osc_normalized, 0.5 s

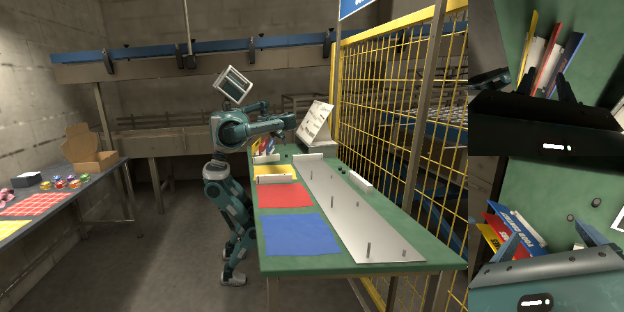R 368 163 125, 29 53 -80, 57 -76 -29, 110. L 287 362 154, -1 -1 -100, 98 -18 -1, 42. Base. Camera 117 -1523 559, -5 95 -30, 100 3 -7

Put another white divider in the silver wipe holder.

[-0.283, -0.320, -0.042, -0.468, 0.395, -0.288, -1.00, 0.000, 0.000, 0.000, 0.000, 0.000, 0.000, 0.24, 0.000, 0.000, 0.000]
